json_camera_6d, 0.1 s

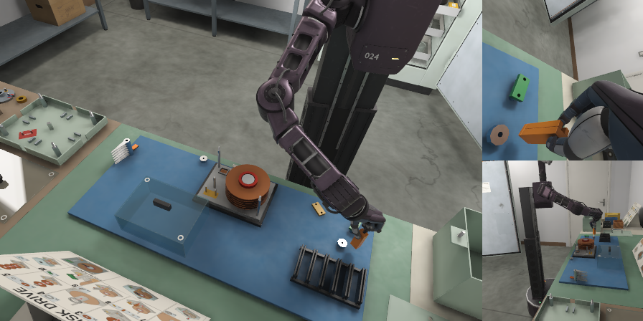R 311 187 790, 10 86 50, 89 -30 34, 5, tips 13 26 104, 14 49 105, 6 37 54, -8 34 49, -18 33 44. Base. Camera 799, 5 -67 -74
{"arm": {"position": [0.311, 0.187, 0.790], "rotation": [-0.443, -0.409, 0.798, 0.891, -0.301, 0.340], "gripper": 0.005, "thumb": [0.013, 0.026, 0.104], "index": [0.014, 0.049, 0.105], "middle": [0.006, 0.037, 0.054], "ring": [-0.008, 0.034, 0.049], "little": [-0.018, 0.033, 0.044]}, "base": [0.000, 0.000, 0.000]}

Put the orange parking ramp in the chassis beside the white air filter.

{"arm": {"position": [0.275, 0.157, 0.795], "rotation": [-0.228, -0.460, 0.858, 0.973, -0.129, 0.189], "gripper": 0.000, "thumb": [0.015, 0.037, 0.101], "index": [0.015, 0.038, 0.101], "middle": [0.006, 0.038, 0.053], "ring": [-0.008, 0.035, 0.048], "little": [-0.018, 0.034, 0.043]}, "base": [0.000, 0.000, 0.000]}
